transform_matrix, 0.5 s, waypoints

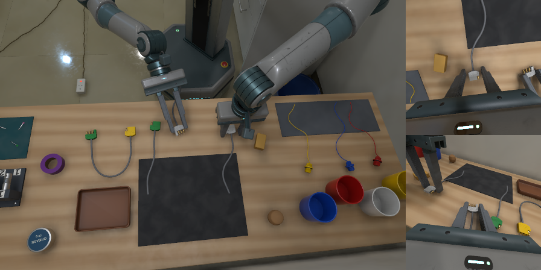R 606 442 817, 41 76 -50, 88 -47 0, 31. L 506 579 813, 0 0 -100, 73 -68 0, 46. Camera 820 653 1513, -33 -18 -93, -64 76 8
right matrix: 0.235 0.882 0.408 0.606 0.444 -0.470 0.762 0.442 0.864 0.002 -0.503 0.817; gripper: 0.031
left matrix: 0.678 0.735 0.000 0.506 0.735 -0.678 0.002 0.579 0.001 -0.001 -1.000 0.813; gripper: 0.046

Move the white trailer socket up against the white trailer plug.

right matrix: 0.234 0.882 0.408 0.606 0.444 -0.471 0.762 0.442 0.865 0.003 -0.502 0.817; gripper: 0.000
left matrix: 0.678 0.735 -0.001 0.507 0.735 -0.678 0.000 0.579 0.000 -0.001 -1.000 0.812; gripper: 0.006
